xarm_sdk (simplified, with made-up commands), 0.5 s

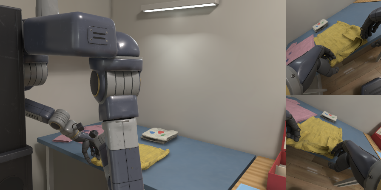R 347 2 27, 17 26 -95, 98 -4 17, 30, tips 15 24 124, 21 69 125, 4 69 126, -13 70 122, -27 72 109. L 337 163 27, 5 -23 -97, -99 8 -7, 30, tips 15 -24 124, 21 -69 125, 4 -70 125, -13 -70 121, -28 -71 110. Base. Camera -344 -623 484, 78 60 -16, 61 -79 4
right.set_servo_cartesian([346.7, 2.2, 26.9, 170.0, -15.2, 90.0])
right.set_gripper_position(268)
right.move_thumb(14.7, 24.0, 124.2)
right.move_index(21.1, 69.3, 125.2)
right.move_middle(3.9, 69.2, 125.6)
right.move_ring(-12.7, 69.9, 121.5)
right.move_little(-27.3, 72.0, 109.4)
left.set_servo_cartesian([337.4, 163.3, 27.5, -175.8, -12.9, -95.4])
left.set_gripper_position(266)
left.move_thumb(14.8, -24.3, 124.3)
left.move_index(21.0, -69.2, 125.2)
left.move_middle(3.9, -69.5, 125.2)
left.move_ring(-12.6, -70.2, 121.3)
left.move_little(-27.9, -71.4, 109.6)
base.move(0.0, 0.0, 0.0)

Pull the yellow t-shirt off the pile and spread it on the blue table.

right.set_servo_cartesian([321.1, -3.3, 40.7, 175.9, -11.8, 89.1])
right.set_gripper_position(270)
right.move_thumb(14.9, 23.6, 124.1)
right.move_index(21.1, 69.7, 125.4)
right.move_middle(3.9, 69.3, 125.6)
right.move_ring(-12.6, 69.4, 121.5)
right.move_little(-27.2, 72.2, 109.4)
left.set_servo_cartesian([312.0, 170.6, 45.6, -179.8, -12.3, -94.9])
left.set_gripper_position(268)
left.move_thumb(14.9, -24.2, 124.3)
left.move_index(20.9, -69.7, 125.1)
left.move_middle(4.0, -69.8, 125.2)
left.move_little(-27.1, -71.0, 109.6)
base.move(0.1, 0.0, 0.0)
